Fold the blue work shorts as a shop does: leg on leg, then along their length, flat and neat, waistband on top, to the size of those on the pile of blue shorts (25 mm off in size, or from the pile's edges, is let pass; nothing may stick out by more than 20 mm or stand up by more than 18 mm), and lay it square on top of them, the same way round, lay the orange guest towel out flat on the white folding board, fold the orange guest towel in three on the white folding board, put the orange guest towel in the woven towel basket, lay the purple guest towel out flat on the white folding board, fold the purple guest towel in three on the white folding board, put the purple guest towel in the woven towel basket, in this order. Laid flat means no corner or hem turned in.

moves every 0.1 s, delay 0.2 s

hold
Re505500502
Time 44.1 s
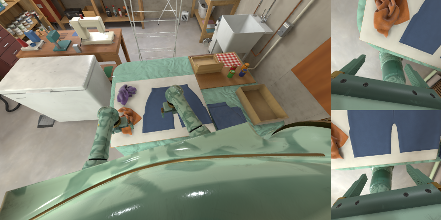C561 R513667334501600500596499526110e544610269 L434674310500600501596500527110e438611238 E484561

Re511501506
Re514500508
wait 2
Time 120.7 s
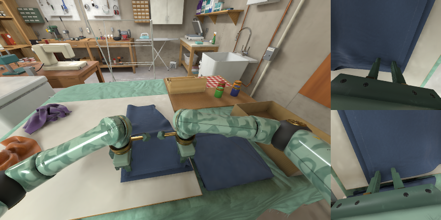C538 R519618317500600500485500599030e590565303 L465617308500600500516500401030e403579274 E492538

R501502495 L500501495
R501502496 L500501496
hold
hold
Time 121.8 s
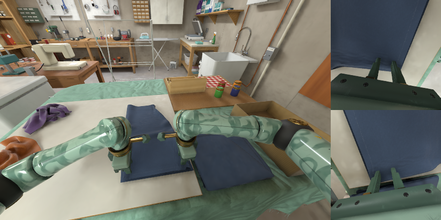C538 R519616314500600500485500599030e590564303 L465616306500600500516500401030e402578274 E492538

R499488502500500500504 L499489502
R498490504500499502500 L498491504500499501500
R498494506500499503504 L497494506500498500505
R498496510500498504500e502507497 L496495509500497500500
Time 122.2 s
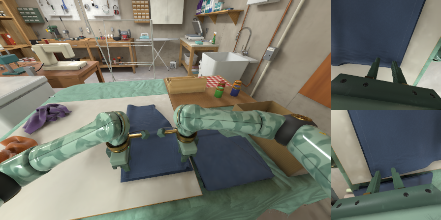C538 R519611315500600500485500599034e590560304 L464611306500600500516500401033e401574276 E492538

R497497515499497505504 L493495513500496500504
R497497520499496506500 L492496518500496500500
R496497525500496506504 L490497522500496500504
R495497529500496506500 L489497525500496500500e505500503
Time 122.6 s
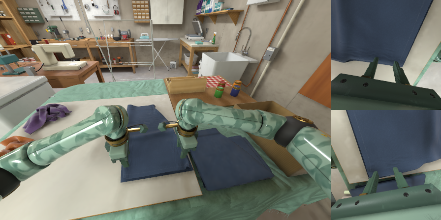C538 R518609319494600499481500598042e591562303 L462608311500600500520500402042e401572277 E492538

R494498531500496507504 L488497527500496500504e507501504
R494498531500496507500 L489498527501496500500
R495498530500496506503 L489498527501496500503
R494499526500497505500 L490499524501496500500
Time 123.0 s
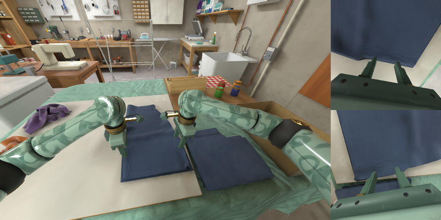C538 R516608332484599497475499597050e589564303 L458607322500600499526499403050e403571279 E492538

R494500523501498504500 L491500521501497501500
R495501520501499503500 L493500518500498501500
R496502518 L494501516
R496503515 L496502514501500500500
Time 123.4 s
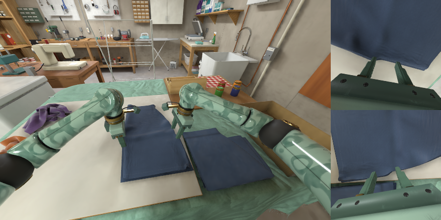C538 R513608344477597496470497595053e584566305 L453607333500600500531500405053e406570281 E492538

R497503512501500500503 L496503512501500500503
R497503510 L497503509e508506501
R498503509 L497503507
R498503507 L497502507
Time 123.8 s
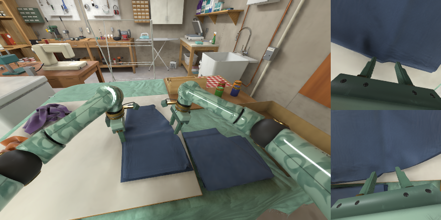C538 R512609351476597496470497595053e579566306 L451608339500600499532500405053e410570283 E492538

R498502505 L498501506
R499501503 L499500503
hold
hold
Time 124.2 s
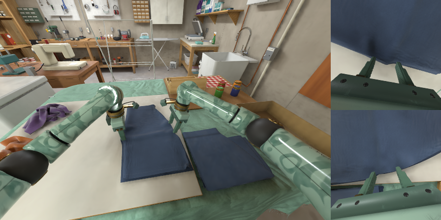C538 R511611354476597496470496595056e576566307 L450609342500600499532500405056e413572284 E492538

hold
hold
R501500500500500501500 L500501499
R501501500499500504500 L500502499
R501502499499500506500 L500503500
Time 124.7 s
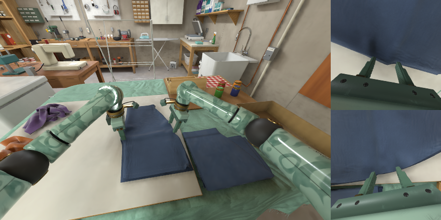C538 R511611355476597496470496595056e575566307 L450609343500600500532500405056e413572284 E492538

R501502499499500507500 L500503500
R501502500499500509500 L500505499
R501503500498500512500 L499506499
R500504500498500513500 L499506499
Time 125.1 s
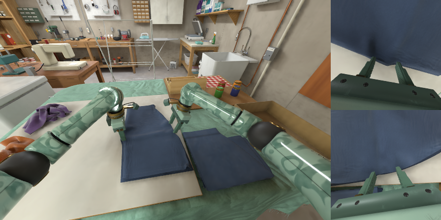C538 R511612355467594495470495595056e578569305 L450611343500600500532500405056e413573283 E492538

R499505500498500513500 L500507499
R499505499499500509500 L500507499
R500505499499500504500 L500507500
R500505499 L499506499
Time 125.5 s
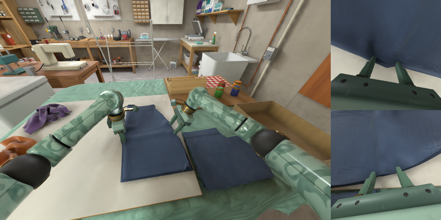C538 R511615355450586492472492596056e581574302 L449614343500600500532500405056e413575282 E492538

R499505500500500501500 L499507499
R499504500 L500508499
R500502500 L501507499
hold
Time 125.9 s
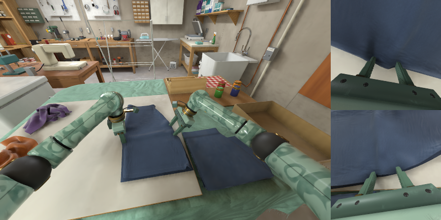C538 R511617355447585492472492596056e582576301 L449616343499600500532501405056e413576282 E492538

hold
R499503500499500499500
R499503500498499499500 L500502499
R499503500497499499500
